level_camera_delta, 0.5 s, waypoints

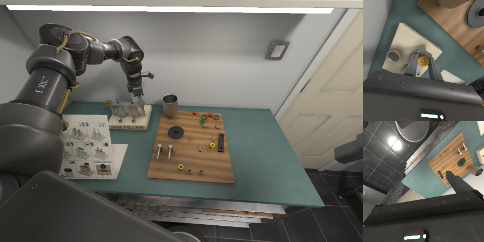R 249 156 55, -11 98 16, -83 -18 53, 110. L -230 487 618, -1 100 0, 33 0 -94, 26. Base. Head 21 46. Camera 644, 0 72 69, 100 0 0

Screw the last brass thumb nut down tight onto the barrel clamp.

R500500500 L500499500499546500491 E499500
